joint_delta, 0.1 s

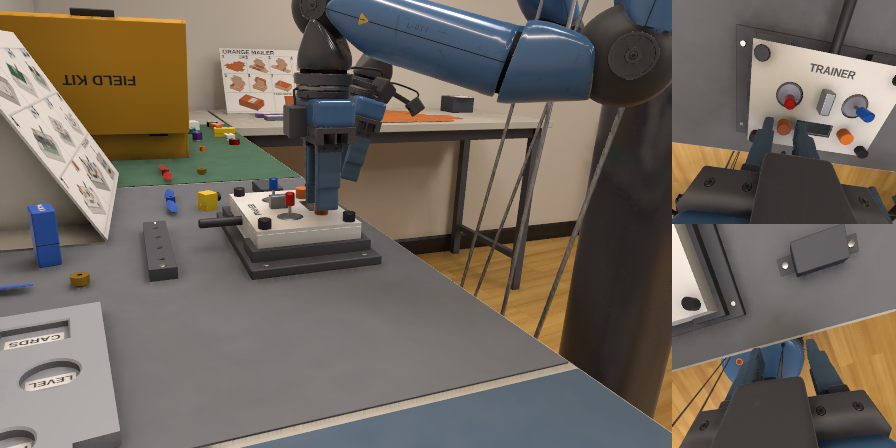R joints 1 -32 128 0 -81 -1, 293 -217 57, 25 0 -97, 0 -100 0, 56. L joints -35 3 101 0 -105 40, 387 2 69, 0 0 -100, 9 -100 0, 28. Torso joints 765. Base. Camera 543 634 238, -26 -92 -30, -96 26 3

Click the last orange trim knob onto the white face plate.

R499499503500499501538 L498484564503466503540 B500500500
